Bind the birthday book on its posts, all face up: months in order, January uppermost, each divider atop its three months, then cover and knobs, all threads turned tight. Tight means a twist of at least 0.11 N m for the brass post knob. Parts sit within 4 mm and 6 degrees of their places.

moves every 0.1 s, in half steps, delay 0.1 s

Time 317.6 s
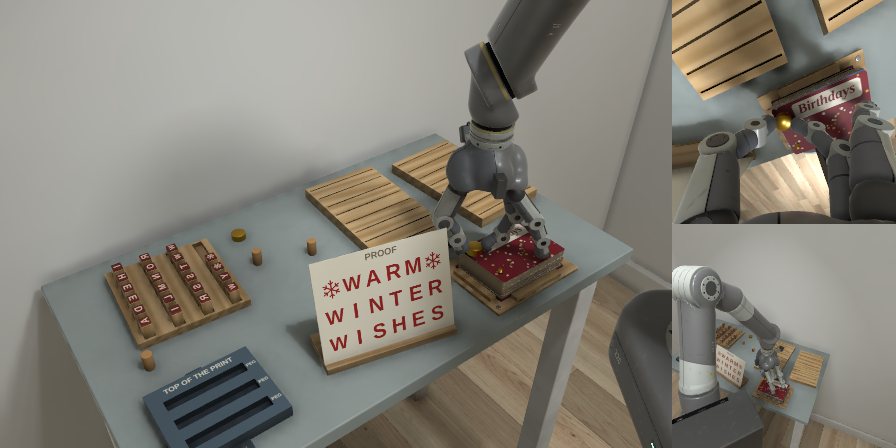C537 R551655446500600500600500503019t500477676i530602674m500519677r470595676e567513382

R500500500500548500500
hold
hold
Rt500510496i500506497m500487495r500499500
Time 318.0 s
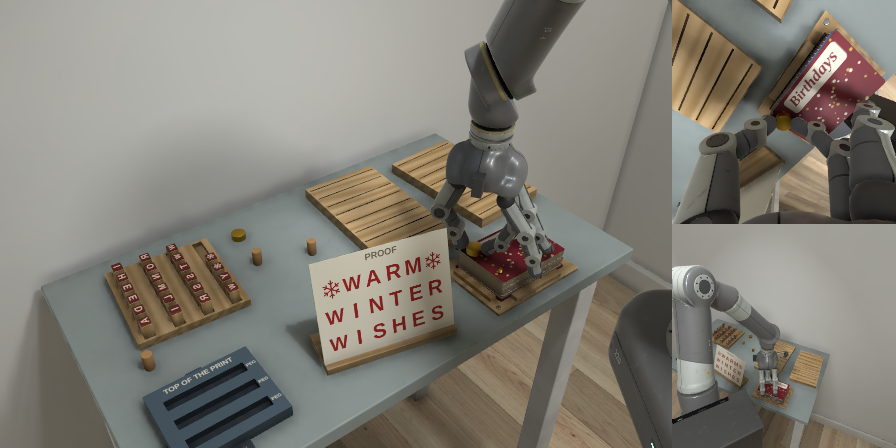C537 R551655446500600500593500463019t500477676i530602674m500519677r470595676e564514380

R502500499500500500500t500505498i500503499m500494498r500499500
Rt500499500i500499500m500501500r500501500
Rt500498500i500497502m500502500r500501500
R500500500t500497500m500503500
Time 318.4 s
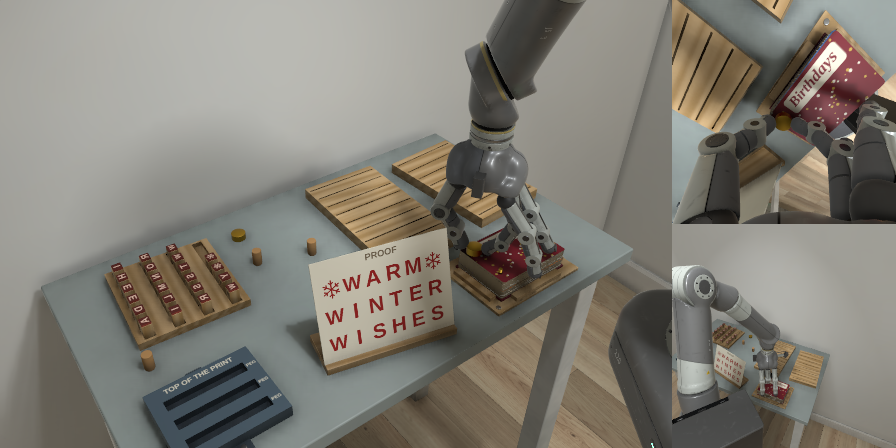C537 R551655446500600500593500463020t500476676i530604673m500520677r470595676e564514380

Rm500503500
Rt500498500i500506496r500505497
Ri500509494r500511494
Ri500515489m500502500r500518489
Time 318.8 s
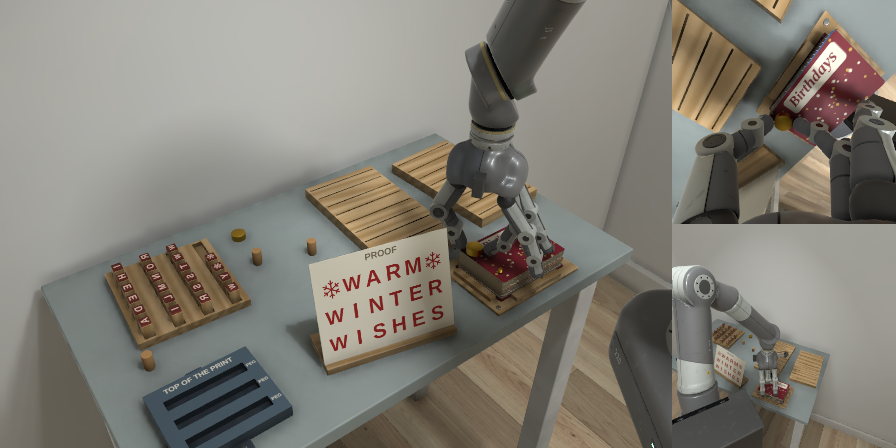C537 R551655446500600500593500463027t500473676i530602674m500523677r470598675e564514380

Ri500513491m500502501r500520488
Ri500517487r500516489
R500500500500472500500r500510492
R500500500500430500500i500509493r500504496
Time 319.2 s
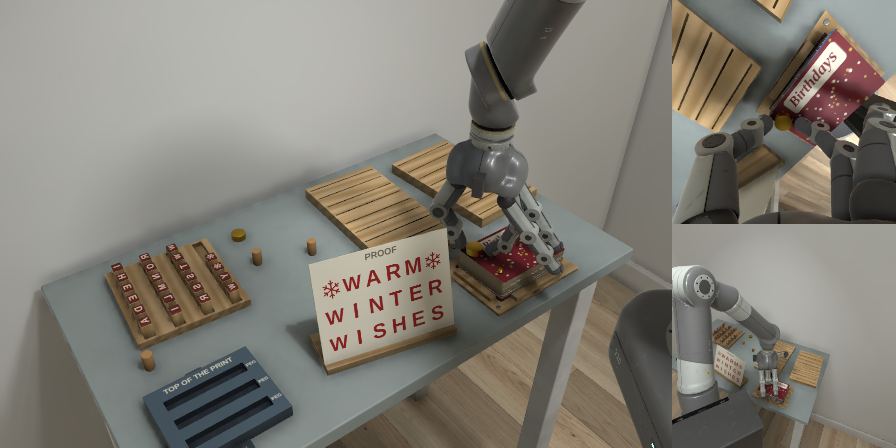C537 R551656446500600500594500465029t500473676i530616664m500526678r470620662e564514380

R501500502500404500500i500505496
R501500502500400500500i500504496
R500498500500402500500i500503497
R500498500500402500500i500503497
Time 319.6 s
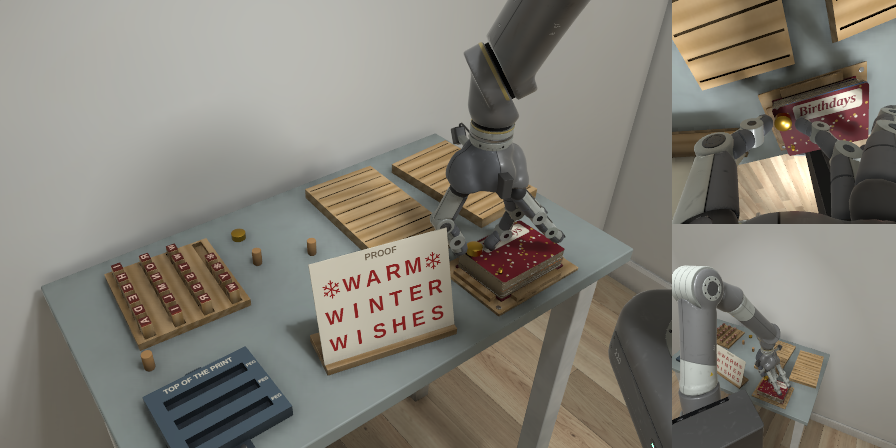C537 R551656446500600500594500535030t500473676i530622660m500526678r470619662e569513383

R500500500500402500500i500505496
R498500501500402500500
R498500501500402500500i500503497
R500500500500402500500
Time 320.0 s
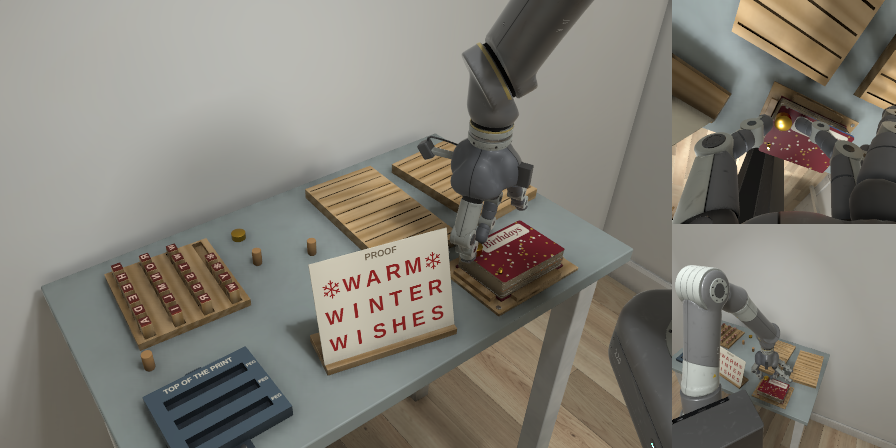C537 R551655447500600500544500590030t500473676i530625657m500526678r470619662e573512385

R500500500500402500500
R500500500500402500500
R500500500500402500500
R498500499500402500500
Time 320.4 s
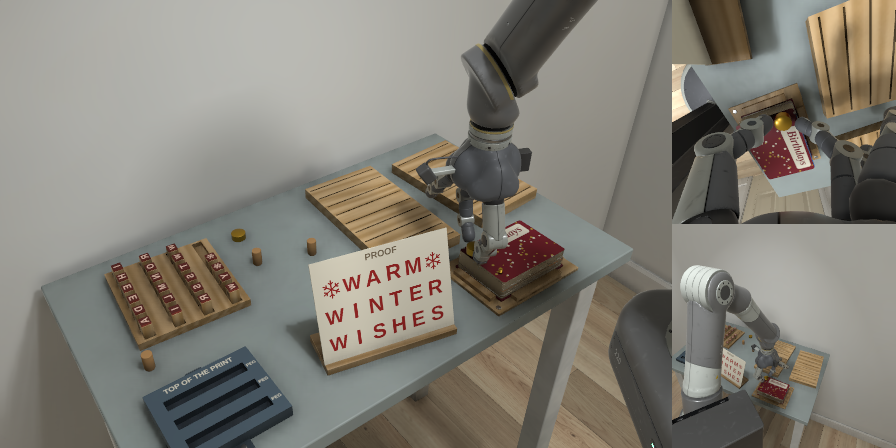C537 R551656447500600500471500596030t500473676i530625656m500526678r470619662e577511388

R498500499500402500500
R499500498500402500500
R502500499500402500500
R502500499500402500500
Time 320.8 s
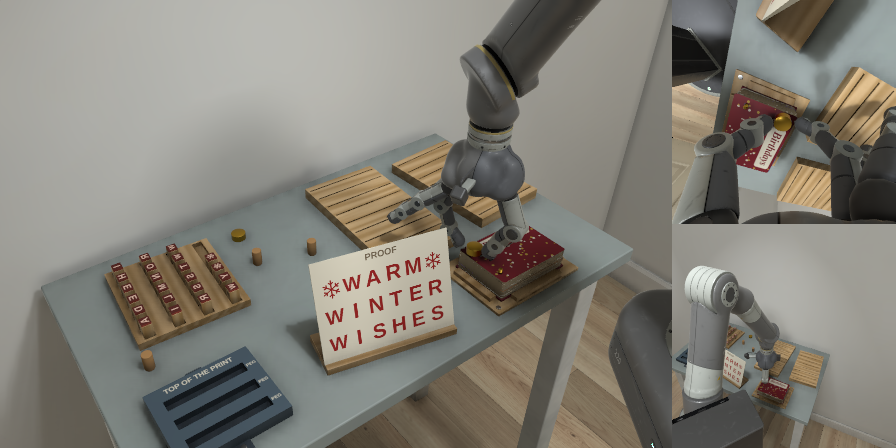C537 R550656446500600501413499549030t500473676i530625656m500526678r470619662e580511389

R500500500500402500500
R500500500499404498500t500502500m500498500r500506495
R500498500499430498500t500510500m500489500
R500500500500468500500t500502500i500499501m500496499
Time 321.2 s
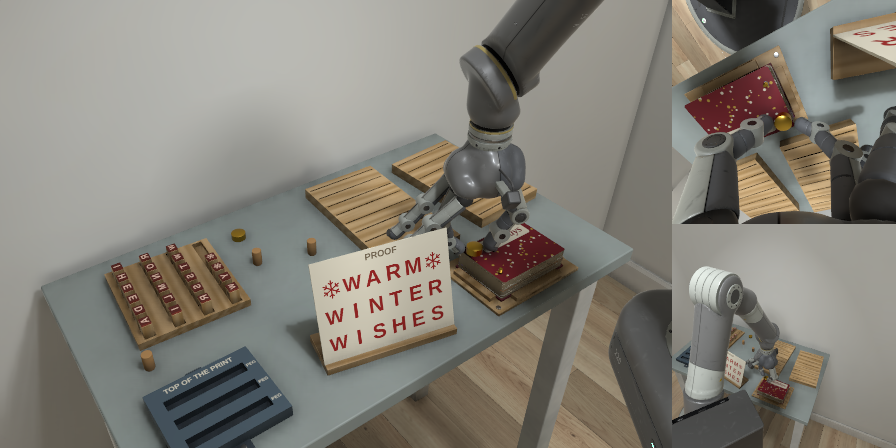C537 R551655446500600500402500479028t500474676i530625656m500524678r470621660e582511391

Rt500506498i500495504m500491497r500499500
R499500498500506500500t500509496i500493506m500487494r500495505
R500500500500534500500t500511496i500493506m500484494r500491507
R498500501500570500500t500512496i500492506m500484494r500492506
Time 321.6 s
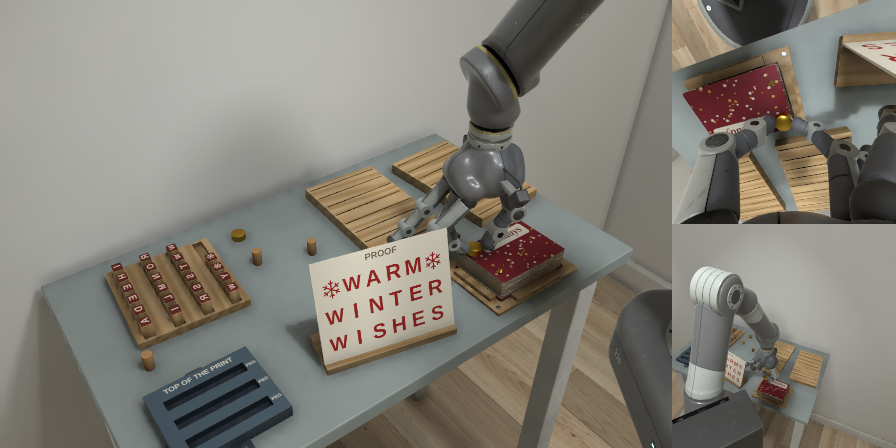C537 R551656446500600500403500477020t500477675i530620661m500520677r470619662e583511391

R498500501500590500500i500492506r500492506
R500498500500598500500i500492506r500492505
R501498502500600500500i500492505r500492505
R501500502500600500500i500492505
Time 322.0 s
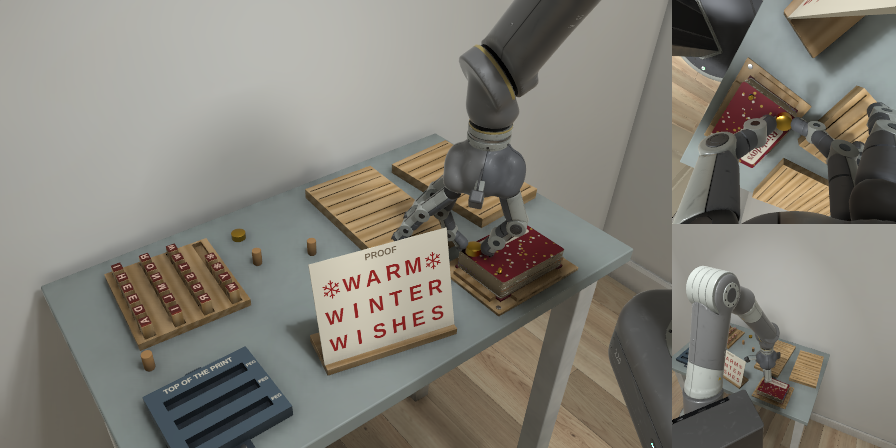C537 R551656446500600500410500544019t500478675i530611668m500520677r470608670e580511390

R500500500501598502500i500492505r500493504
R500498500501598502500i500492505
R500498500500598500500
R501500502500598500500i500497501r500497501
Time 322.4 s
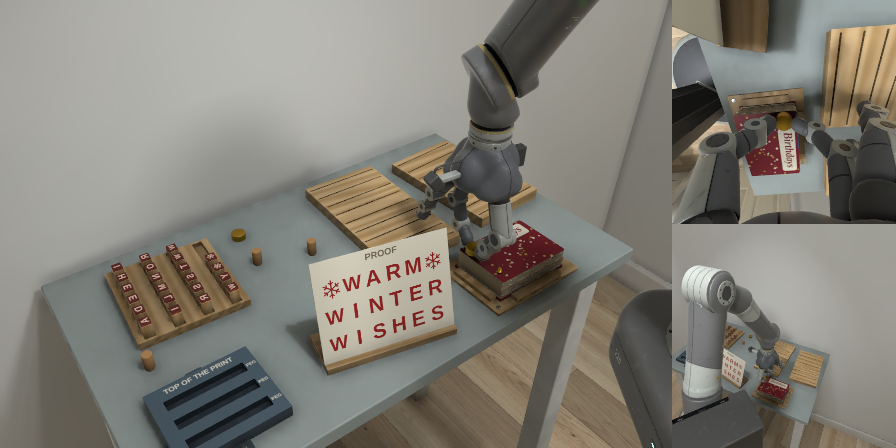C537 R551656446500600500465500594019t500478675i530601674m500520677r470601674e577511388

R502500501500600500500
R502500499500600500500i500499500r500497501e492502494
R500500500500598500500i500497501r500496502
R502498499500598500500
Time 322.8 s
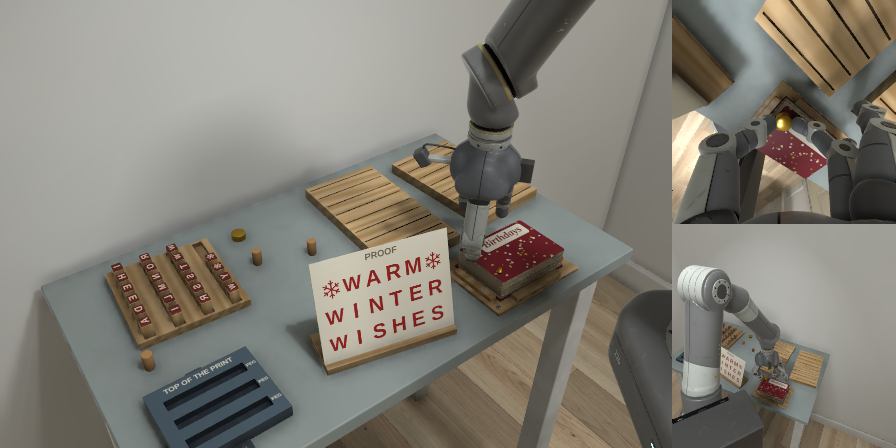C537 R551656446500600500539500592019t500478675i530598675m500520677r470598675e574512386

R502500499500600500500
R502500499500600500500
R502500499500598500500
R502500499500598500500
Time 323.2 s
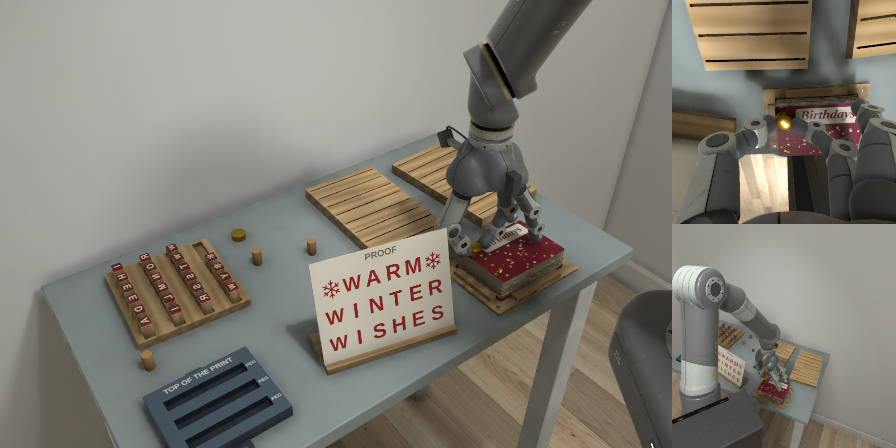C537 R551656446500600500592500539019t500478675i530596676m500520677r470595677e571512384

R502500499500600500500
R502500499500598500500
R500498500500568500500
R500500500500528500500
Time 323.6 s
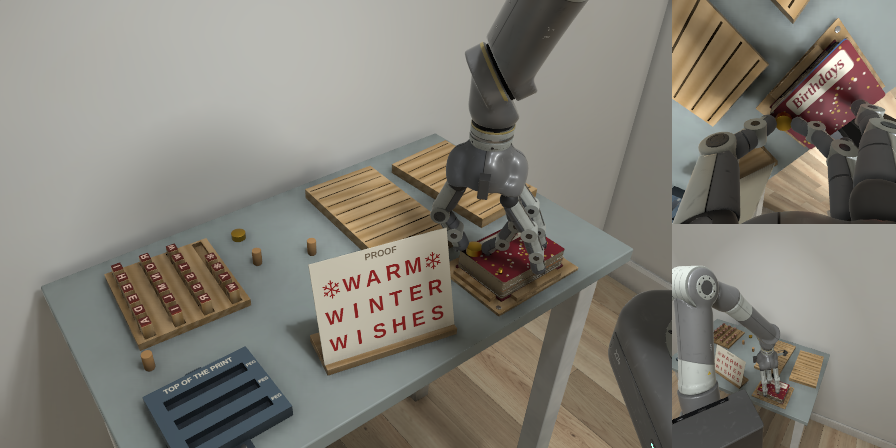C537 R551656446499600500595501469019t500477675i530596676m500520677r470595677e565514381

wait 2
Rt500510496i500499501m500486495
Rt500504499i500499500m500494498
Rt500499500i500500499m500501500
Rt500498500i500501500m500502500
Rt500497500i500501500m500503500
hold
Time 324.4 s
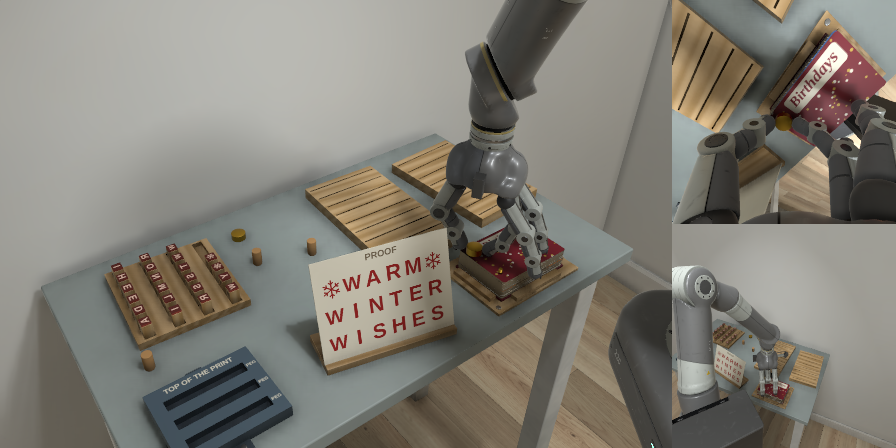C537 R551656446499600500593501463023t500475676i530596675m500522678r470595677e564514380

Rt500498500
Ri500511494m500502500r500511494
Rt500499500i500517490r500517491
R500500500500502500500t500499500i500516490r500517490
Ri500515490m500501500r500516489
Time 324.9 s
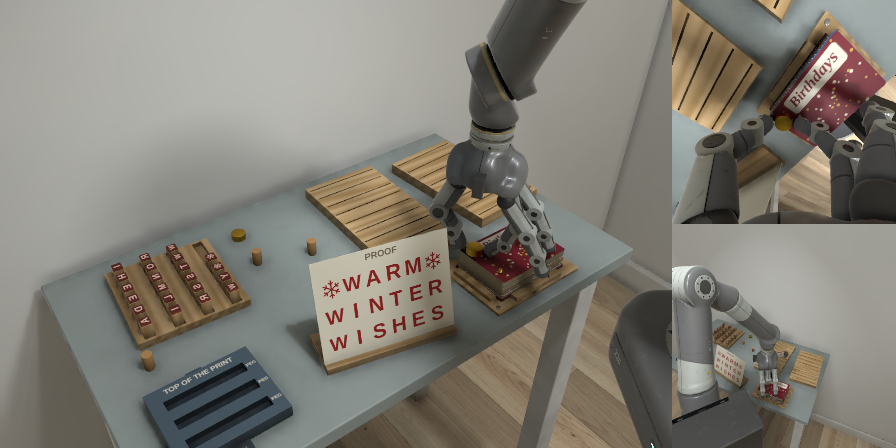C537 R551656446499600500593501463028t500473676i530608669m500524678r470608670e564514380

R500498500500470500500i500513490r500512491
R500498500500428500500r500510492
R502500501500406500500i500505495r500506495
R501500502500402500500i500503498
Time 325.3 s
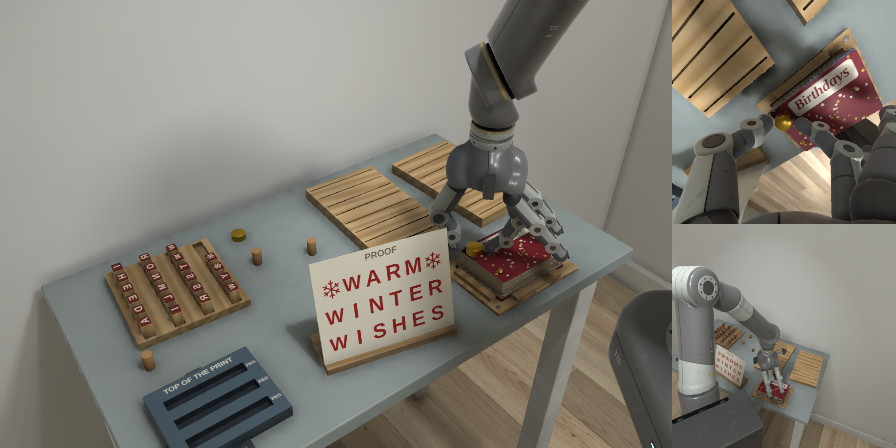C537 R551656446500600500600500497029t500473676i530622659m500525678r470622659e566513381

R498500501500402500500
R500500500500402500500
R500500500500402500500
R500498500500402500500
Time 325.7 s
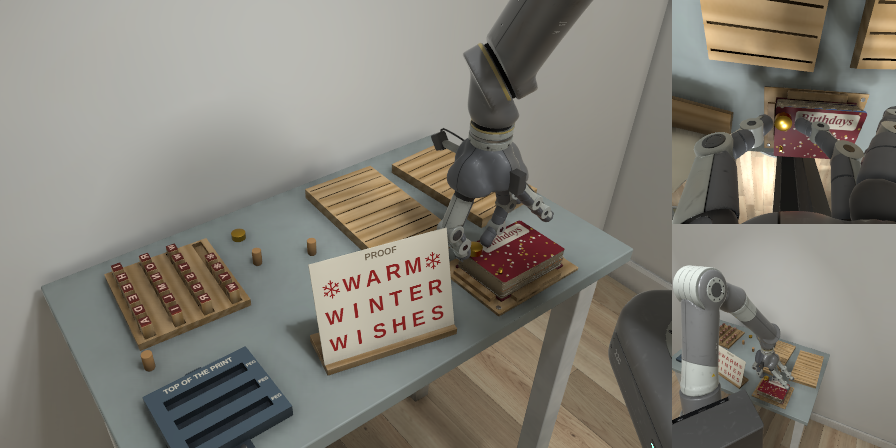C537 R551656446500600500575500567029t500473676i530625657m500525678r470624657e571512385

R500498500500402500500
R498500501500402500500
R498502501500402500500
R500500500500402500500
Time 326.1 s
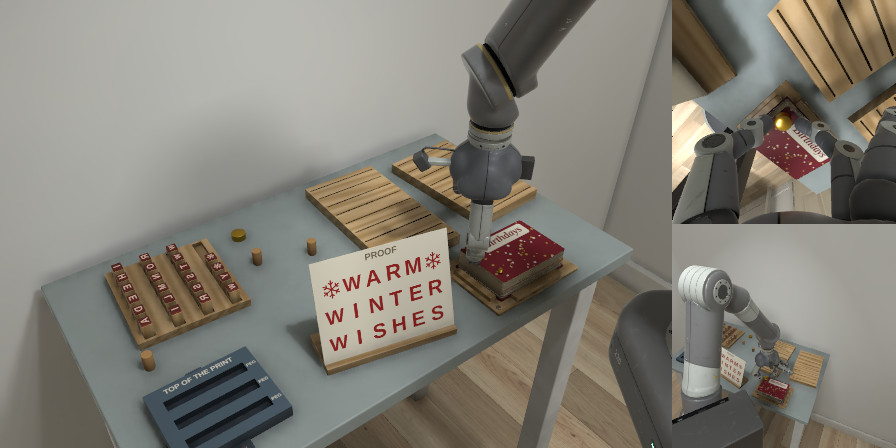C537 R551656447500600500509500600029t500473676i530625657m500525678r470624657e575511387

R500500500500402500500
R499500498500402500500
R499500498500402500500
R500498500500400500500
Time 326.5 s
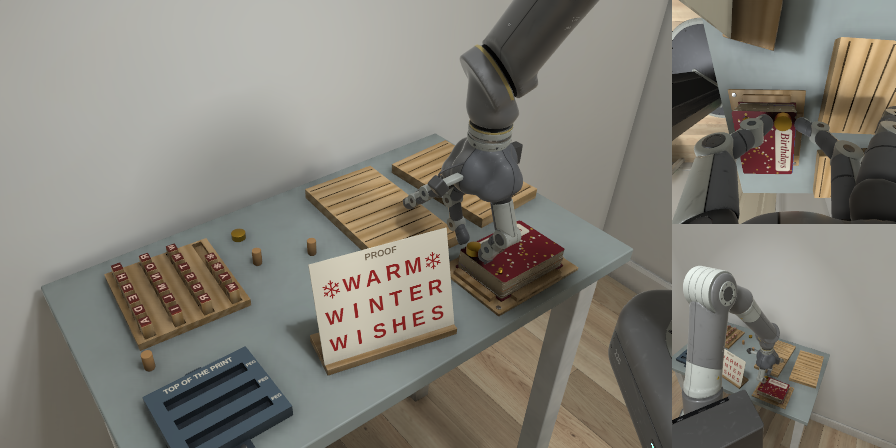C537 R551656446500600500438500578029t500473676i530625657m500525678r470624657e578511389

R500500500500402500500
R500500500500402500500
R499500498500402500500
R501500498500404500500t500502500m500499500
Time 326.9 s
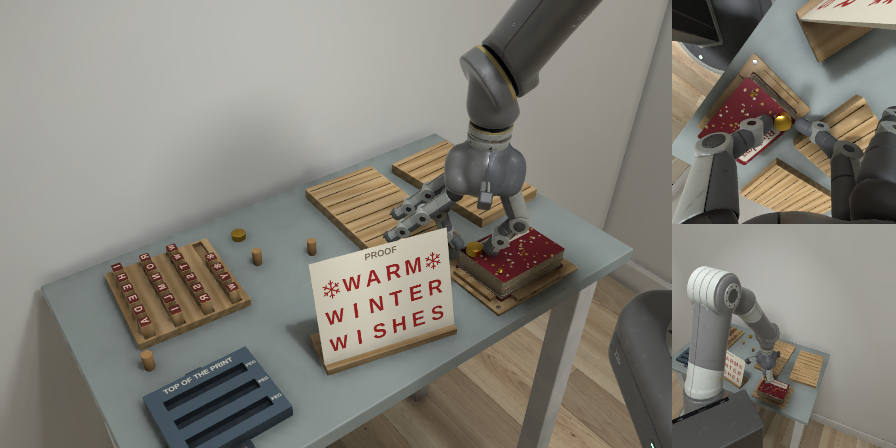C537 R550656446500600500401500514029t500473676i530625657m500525678r470624657e581511390

R500500500500430500500t500510500m500491500
R500500500500468500500t500511500m500489500
R500500500t500501500m500499500
R500500500500504500500t500502498i500498501m500496497r500498501
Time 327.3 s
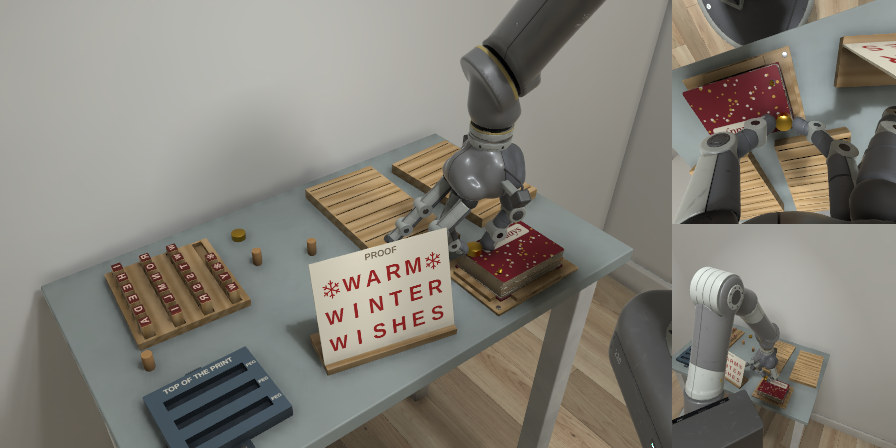C537 R551656446500600500404500472021t500477677i530625657m500521679r470624657e583511391

R498502501500534500500t500507496i500494505m500489494r500494505
R498500501500570500500t500510496i500493506m500485494r500493506
R500498500500592500500i500492506r500492506
R500498500498598501500t500511496i500492506m500485495r500492506
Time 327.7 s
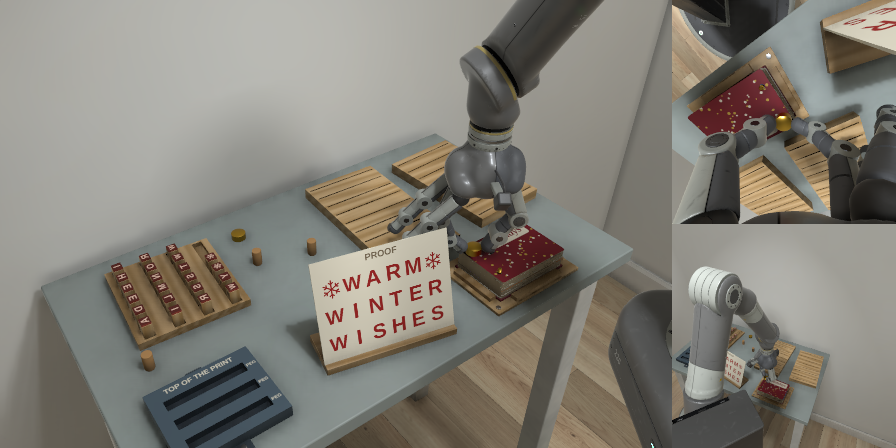C537 R550656446500600500400500507020t500477675i530619662m500520677r470619662e582511391

R501500502498598501500i500492506r500492506
R501500502500598500500i500492505r500492505
R500498500500600500500i500492505r500492505
R501498502500600500500i500492505r500493504
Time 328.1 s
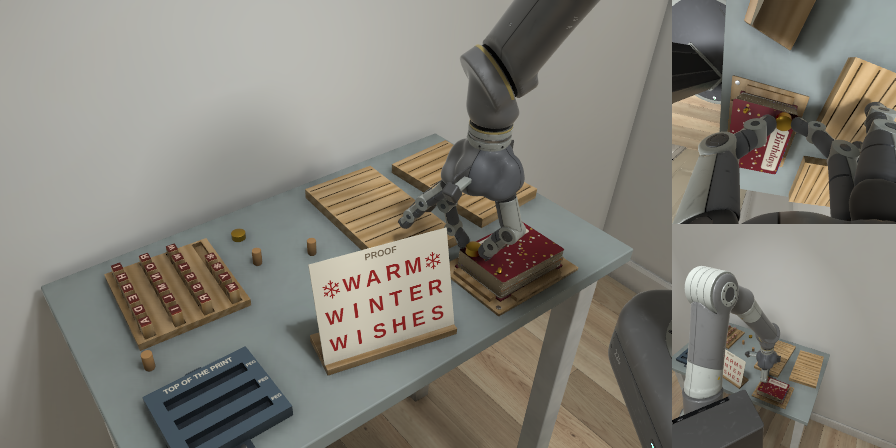C537 R550656446500600500432500574019t500478675i530608670m500520677r470608670e579511389

R501500502500598500500i500492504r500492504
R502500499500598500500
R502498499500598500500i500496502r500494503
R502500499500600500500i500495502r500494503e489500493
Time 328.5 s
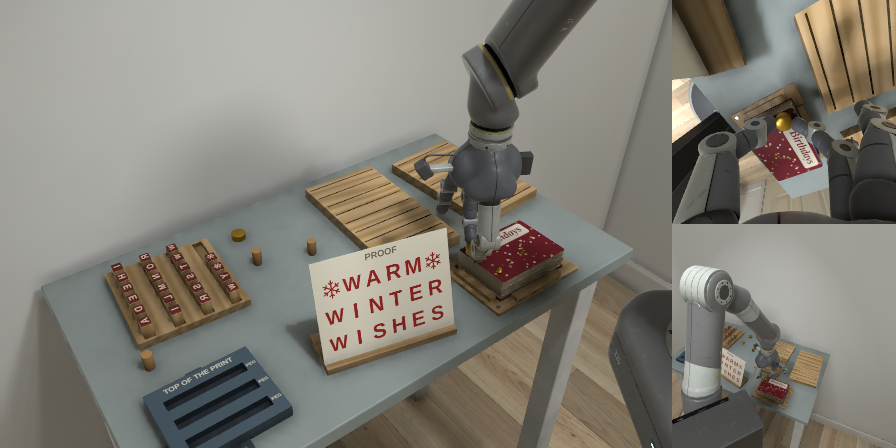C537 R551656446499600500502500600019t500477675i530599674m500520677r470600674e576511387

R502500499500600500500
R502500499500598500500
R502500499500598500500
R502498499500600500500
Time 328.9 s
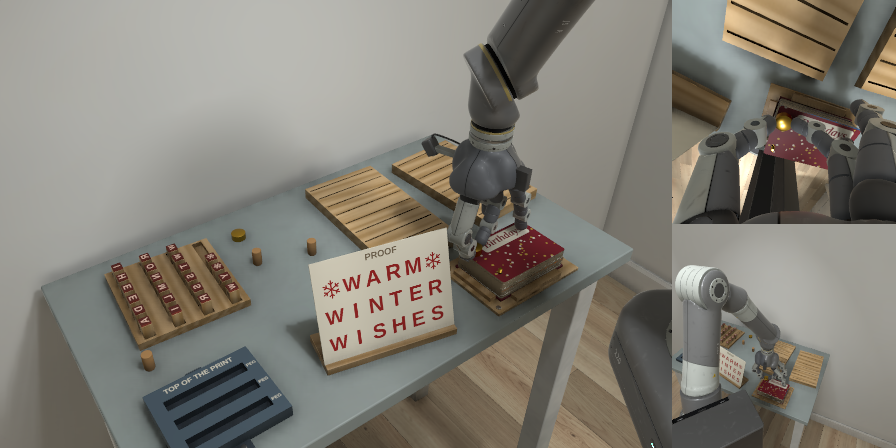C537 R551656446499600500570500571019t500477675i530595676m500520677r470595676e573512386

R502498499500600500500
R500500500500598500500
R500500500500598500500
R502500499500598500500
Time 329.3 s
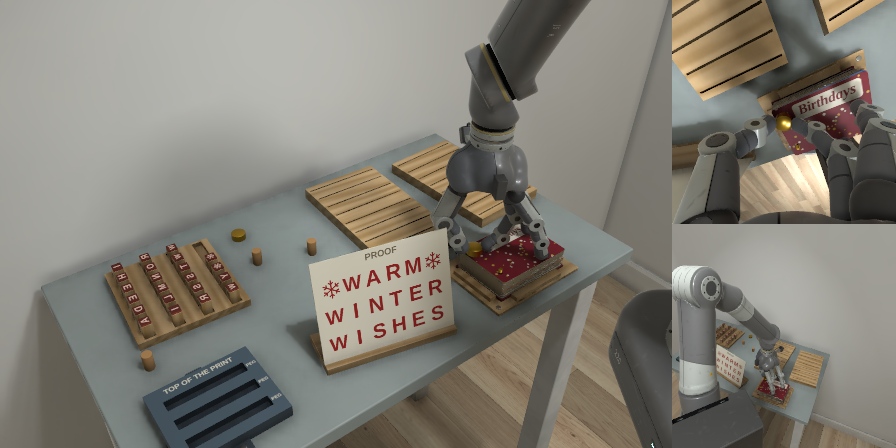C537 R551656446499600500600501503019t500477675i530595676m500520677r470595677e568513383

R502500499500568500500
R500500500499528498500
hold
hold
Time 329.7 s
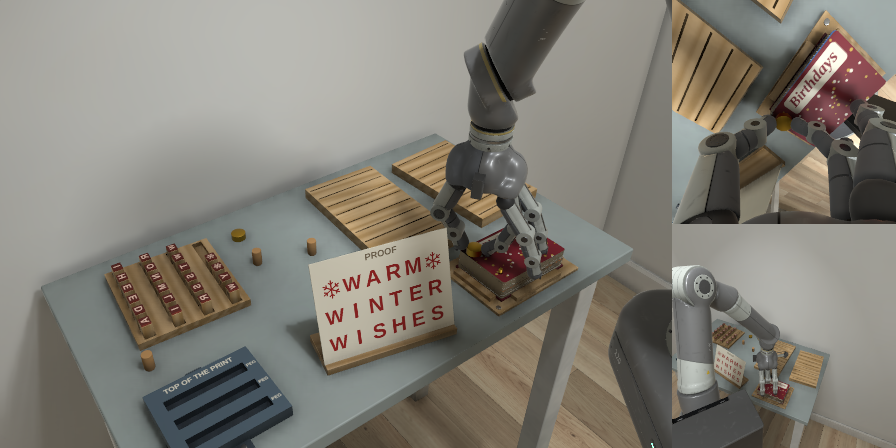C537 R551656446500600500593500463019t500477675i530595676m500520677r470595677e563514380

Rt500507498m500490497
Rt500502499m500498499
Rt500499500m500501500
Rt500498500m500502500
Rt500497500m500502500
Rm500502500
hold
Ri500511494r500511494
Rt500499500i500517491m500502500r500517491
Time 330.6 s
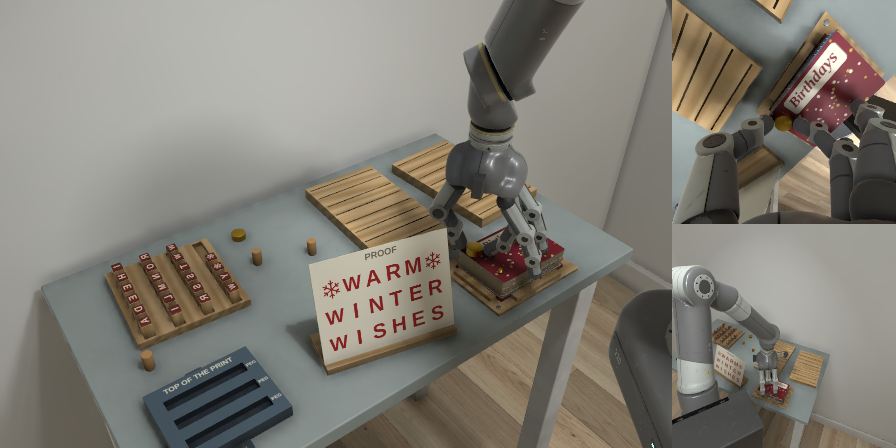C537 R551656446500600500593500463026t500474676i530595676m500523677r470595677e563514380

R500498500501502502500i500517490r500517490
R500498500501490502500t500499500i500515490r500516489
R500500500500450500500i500513490r500514490
R500500500499414498500i500510492r500511492
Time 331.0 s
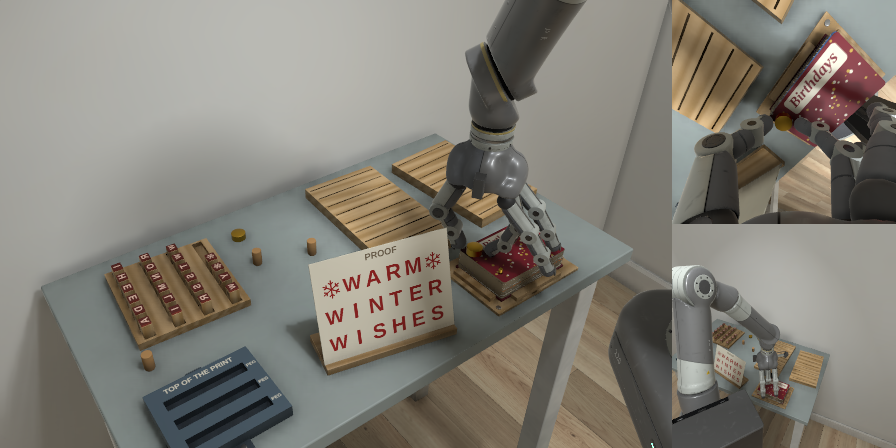C537 R551656446499600500594501466029t500473676i530613666m500525677r470613666e564514380

R501500502500402500500i500506495r500506495
R500500500500402500500i500503497
R500500500500402500500i500502499r500501499
R498500501500402500500r500503497
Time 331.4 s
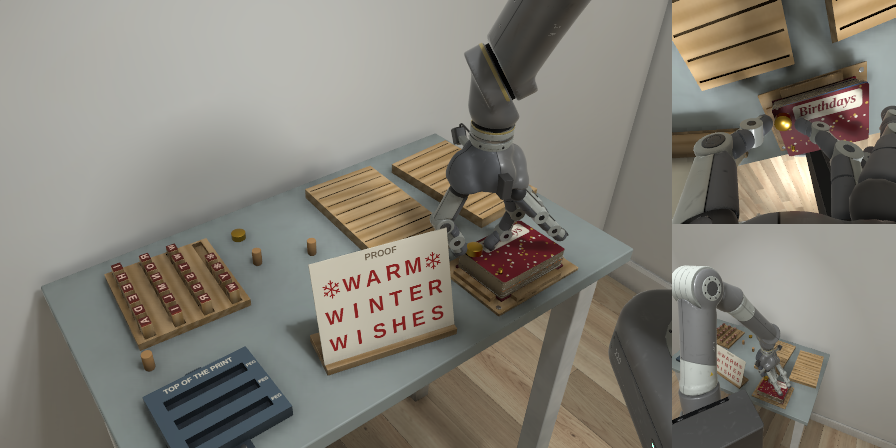C537 R551656446500600500594500534029t500472676i530623658m500525677r470623659e569513383

R500500500500402500500
R500498500500402500500
R498498501500402500500
R498500501500402500500
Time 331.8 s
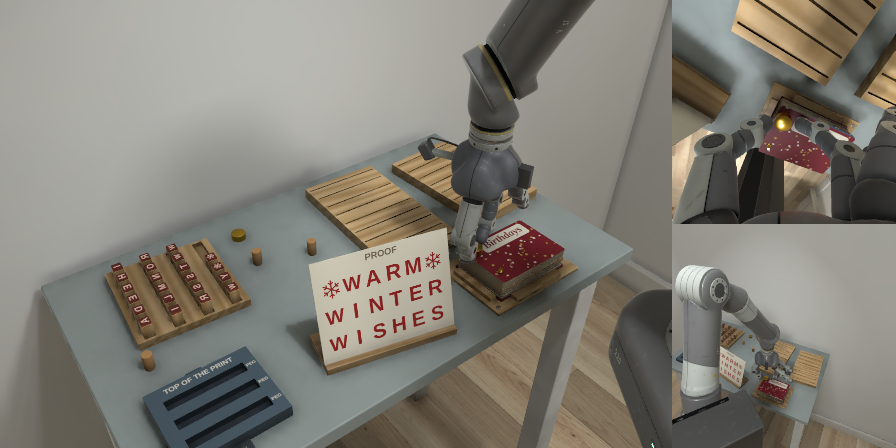C537 R551656446500600500545500590029t500472676i530625657m500525677r470622659e574512386

R500500500500402500500
R500500500500402500500
R500500500500402500500
R500500500500402500500
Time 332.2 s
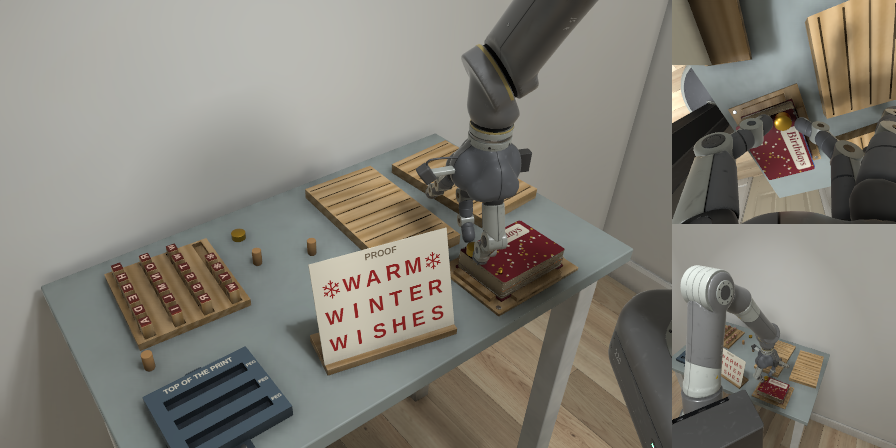C537 R551656447500600500471499596029t500472676i530624657m500525677r470622659e577511388

R499500498500402500500
R499500498500402500500
R499500498500402500500
R500500500499402498500
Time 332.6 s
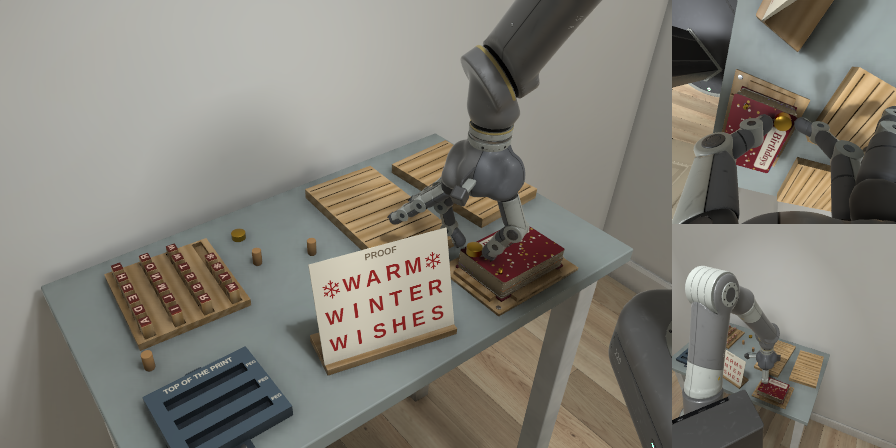C537 R550656446499600500413499550029t500472676i530624657m500525677r470622659e580511390

R500500500499402498500
R500500500500414500500t500506500m500495500r500502498
R502500499500450500500t500512500m500489500
R502500499500482500500
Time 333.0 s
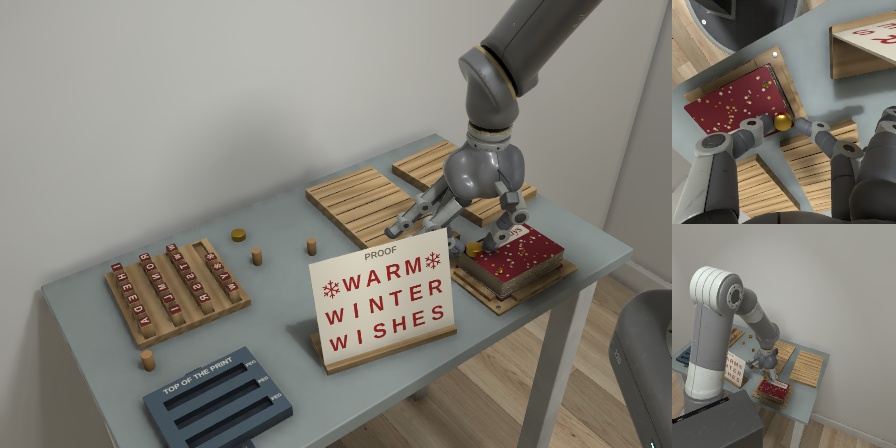C537 R550656446500600500402500480028t500473676i530624657m500524677r470622659e583511391

R498500499500500500500t500500499m500499499
R498500499500516500500t500503497i500497503m500492496r500500499
R498502501500552500500t500508495i500493506m500486493r500496503
R500502500500582500500t500510495i500491508r500493505
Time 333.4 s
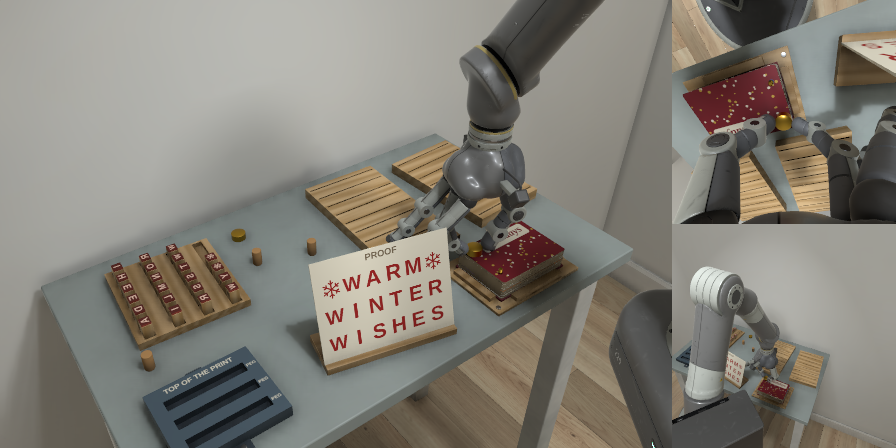C537 R551656446500600500403500477021t500476676i530624658m500521678r470620661e583511391

R500500500500596500500t500512496i500492506m500485495r500494504
R500498500500598500500i500491506r500497502
R500498500500598500500i500494504r500499500
R500500500501600502500
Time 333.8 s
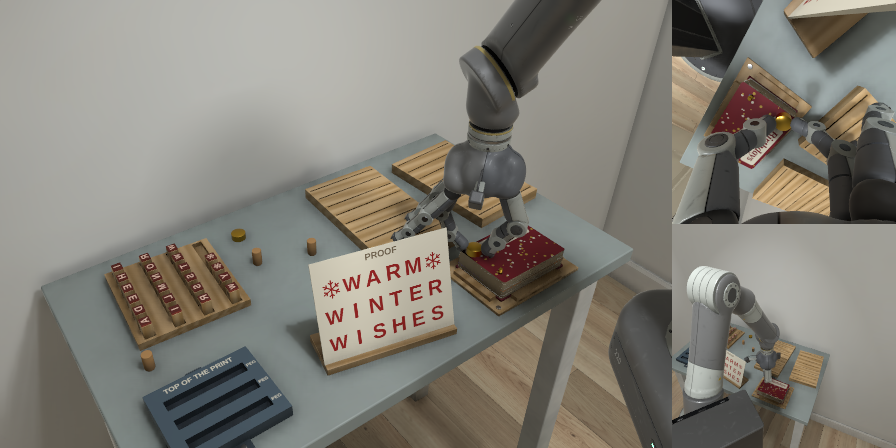C537 R551656446500600500410500543019t500477675i530610669m500519677r470607671e580511390

R501500502500600500500e494502495
R501498502500598500500i500503498r500504497
R501500502500598500500
R500500500500600500500
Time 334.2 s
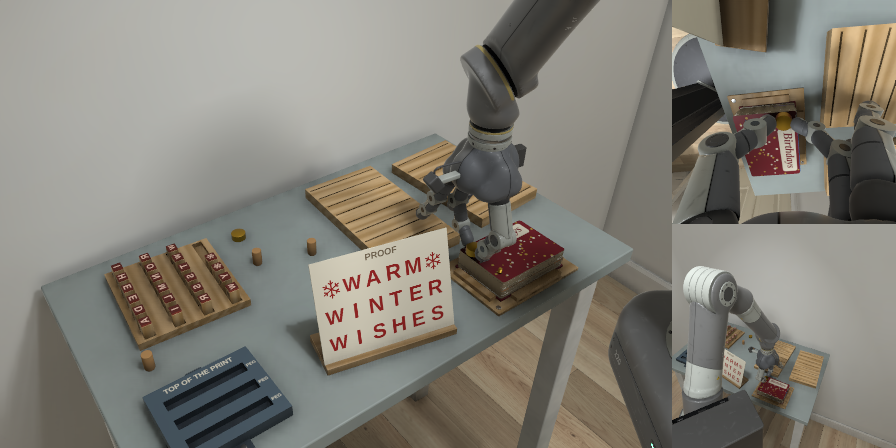C537 R551656447500600500465500594019t500477675i530604673m500519677r470602674e578511388

R500500500500600500500
R502500499500598500500
R502500499500598500500
R502500499500598500500
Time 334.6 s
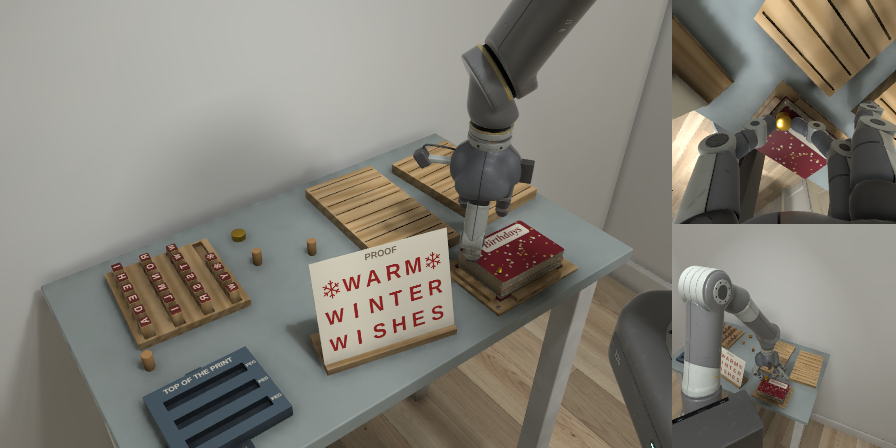C537 R551656447500600500539500592019t500477675i530604673m500519677r470602674e574512386

R502500499500600500500
R502500499500600500500
R502500499500598500500
R502500499500598500500
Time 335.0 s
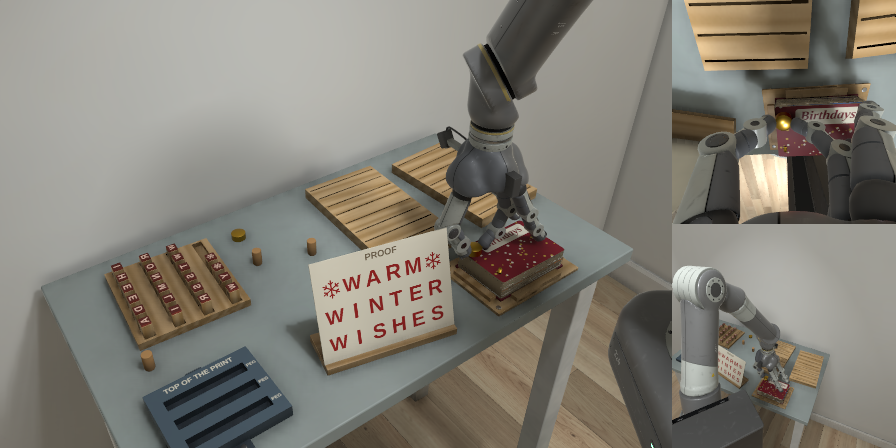C537 R551656446500600500592500539019t500477675i530604673m500519677r470602674e570513384

R502500499500600500500
R500500500500586500500
R500500500500548500500
hold
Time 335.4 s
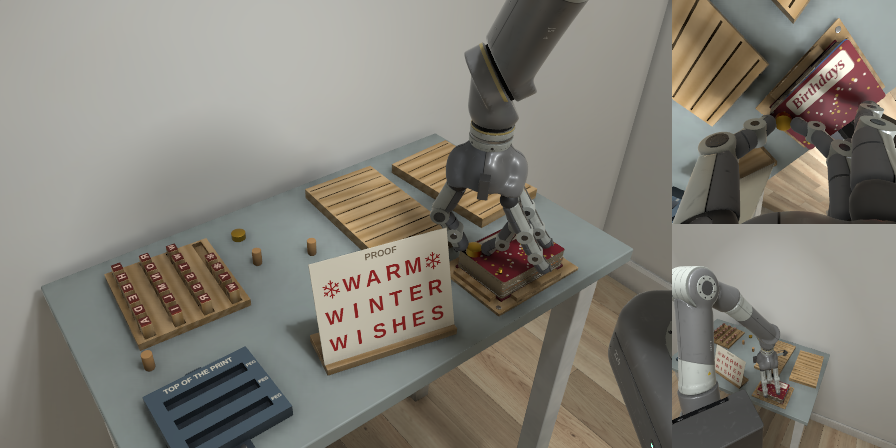C537 R551656446500600500595500469019t500477675i530604673m500519677r470602674e565514381

hold
R500500500500500500500t500510497m500487495r500506497
Rt500505499i500502499m500494498r500503498
Rt500499500i500501500m500501500r500499500
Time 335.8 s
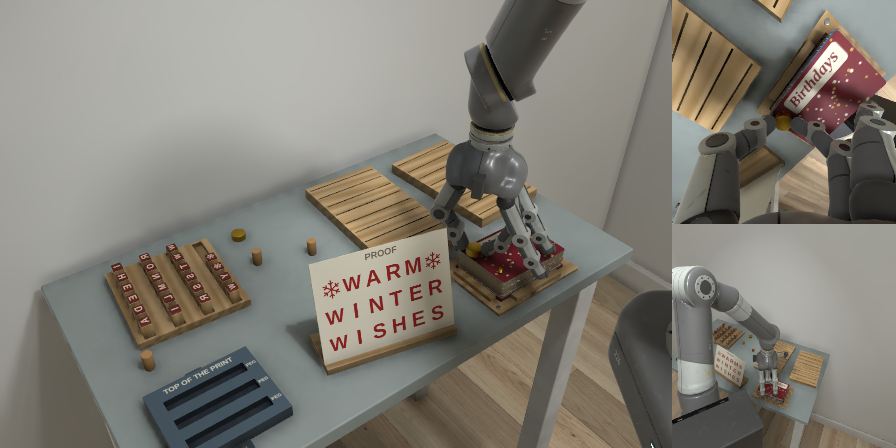C537 R551656446500600500593500463019t500477675i530604673m500519677r470603674e564514380

Rt500498500m500502500r500496503
Rt500497500m500503500r500499501
hold
Rt500498500i500504497m500502500r500503498
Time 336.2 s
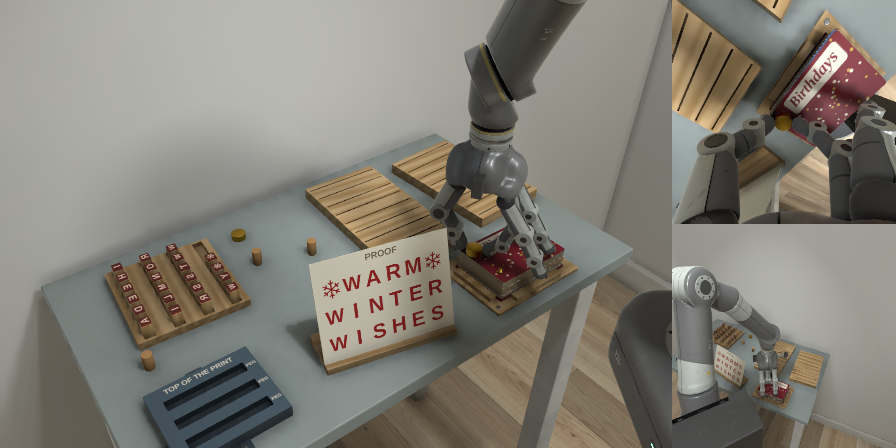C537 R551656446500600500593500463024t500475676i530604673m500522677r470602674e564514380

Ri500509494m500502500r500510493
Ri500511493r500508495
Ri500516488m500502501r500515489
Rr500511492
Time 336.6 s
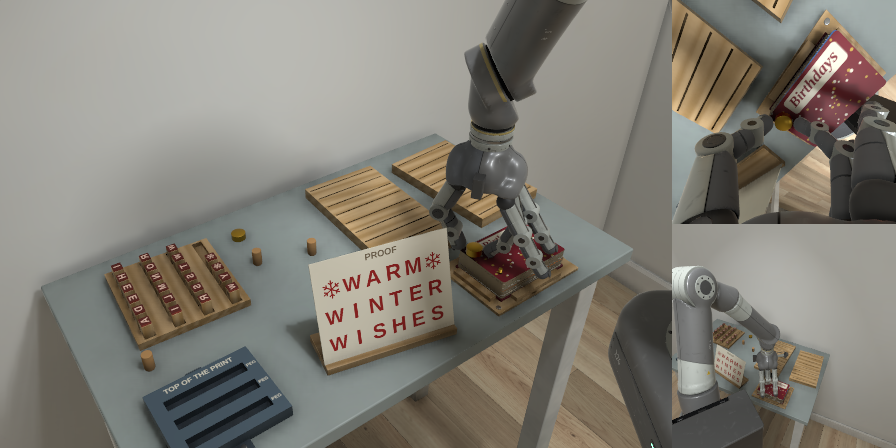C537 R551656446500600500593500463028t500473676i530609669m500524677r470607671e564514380

R500500500500470500500i500507495r500508494
R500500500500428500500i500505496r500509492
R501498502500406500500i500505495
R501498502500402500500i500505495
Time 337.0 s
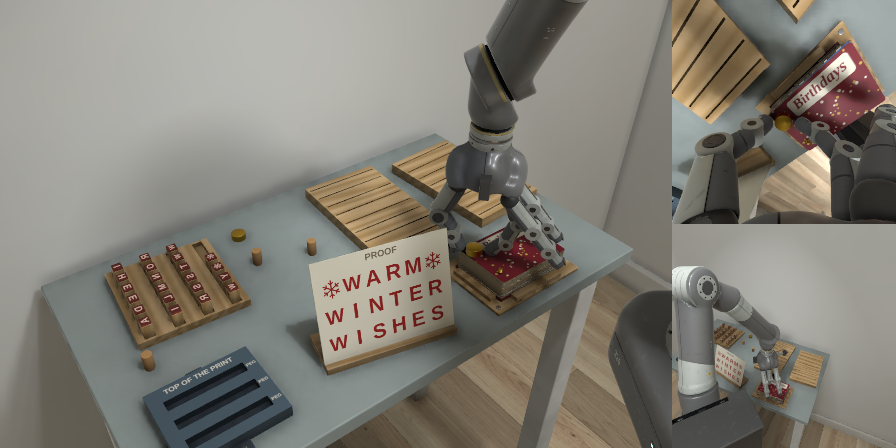C537 R551656446500600500599500488029t500473676i530619662m500526678r470620662e566514382

R500500500500402500500i500504496r500503497
R500500500500402500500i500503497r500503497
R500500500500402500500i500503497r500503497
R500500500500402500500r500503497
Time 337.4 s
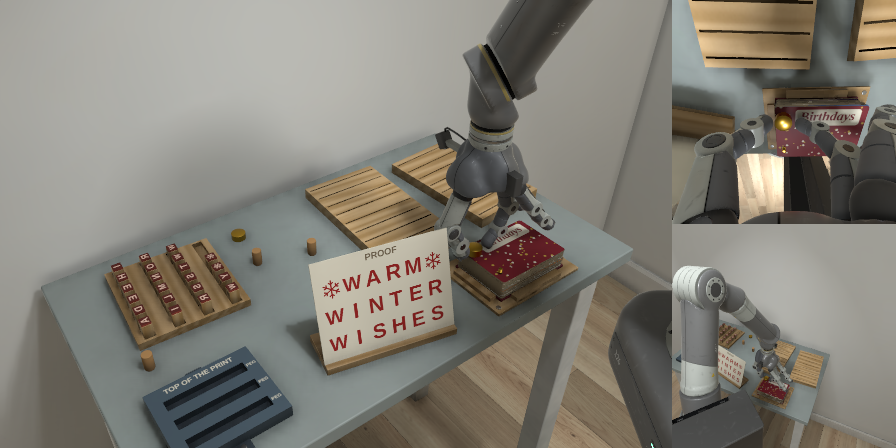C537 R551656446500600500581500559029t500473676i530620662m500526678r470619662e571512385

R500500500500404500500i500506494r500503497
R498500501500402500500i500507494
R498500501500402500500
R500500500500404500500i500504497
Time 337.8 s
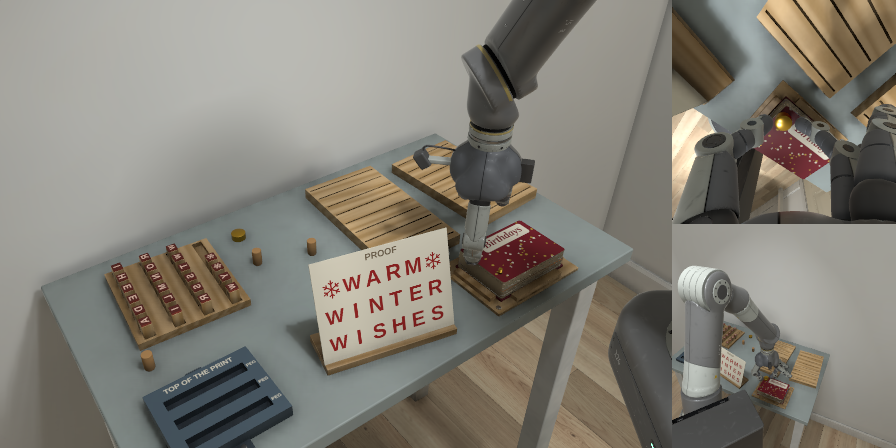C537 R551656446500600500518500598029t500473676i530619662m500526678r470616664e575512387

R500500500500402500500i500503497
R500498500500402500500r500506495
R500498500500402500500
R499500498500404500500t500502500m500498500r500509492
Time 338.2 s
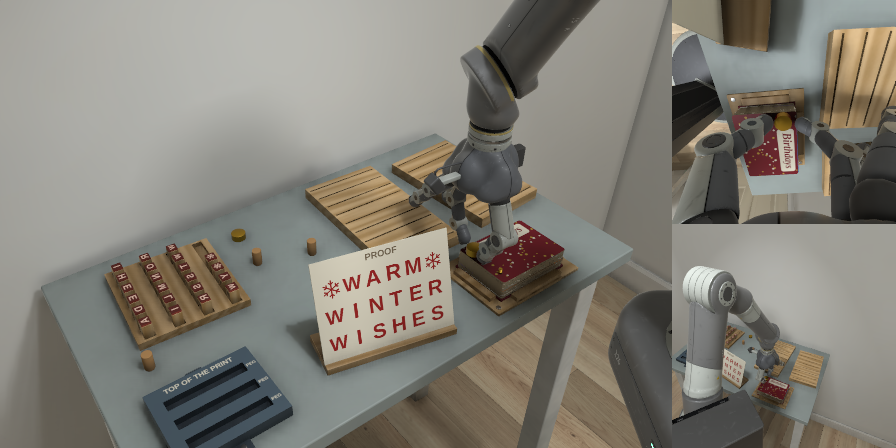C537 R551656447500600500446500584029t500473676i530624658m500526678r470616664e578511389

R499502498500432500500t500510500m500489500
R500500500500468500500t500503499i500499501m500495498r500506495
Rt500507497i500495505m500489495r500502498
R501500502500502500500t500512495i500493506m500482492r500497502
